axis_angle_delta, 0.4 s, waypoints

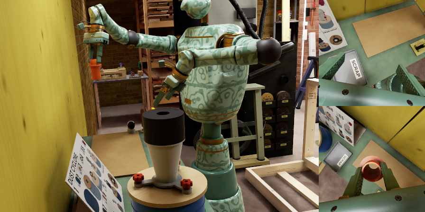R 600 -40 1324, 23 18 -96, 57 -82 -2, 37. L 394 208 1153, 38 -47 -80, -79 -62 -1, 110. Base. Camera 941 1330 1436, -41 -88 -24, -90 44 -6

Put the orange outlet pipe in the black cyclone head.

right position: -0.1 0.0 0.0; rotation: 0.57 -0.82 -0.03 0.4; gripper: 2.5
left position: -0.1 0.0 0.0; rotation: 0.07 -0.99 -0.15 0.1
base: 1.3 10.6 11.1
